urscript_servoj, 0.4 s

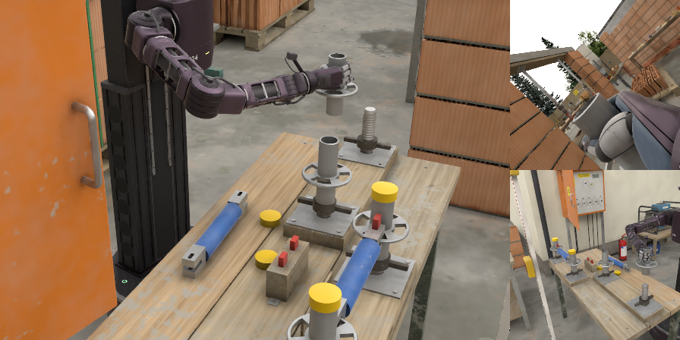R joints 74 22 -95 102 129 20 32, 479 190 1038, -21 98 3, 97 21 9, 10, tips 13 26 102, 18 54 103, 4 44 101, -10 48 100, -23 78 91. Torso joints 630. Base. Camera 1423 -1482 1744, -52 70 -48, 80 60 1
servoj([1.2977, 0.3836, -1.6590, 1.7772, 2.2458, 0.3517, 0.5589])
rq_move(222)
set_thumb([0.013, 0.026, 0.102])
set_index([0.018, 0.054, 0.103])
set_middle([0.004, 0.044, 0.101])
set_ring([-0.010, 0.048, 0.100])
set_little([-0.023, 0.078, 0.091])
set_torso([0.630])
set_base([0.000, 0.000, 0.0000])

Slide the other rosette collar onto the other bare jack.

servoj([1.4475, 0.1578, -1.7143, 1.5421, 2.4685, 0.4293, 0.5131])
rq_move(255)
set_thumb([0.018, 0.056, 0.090])
set_index([0.017, 0.038, 0.099])
set_middle([0.004, 0.043, 0.100])
set_ring([-0.010, 0.044, 0.099])
set_little([-0.023, 0.079, 0.090])
set_base([0.000, 0.000, -0.0001])
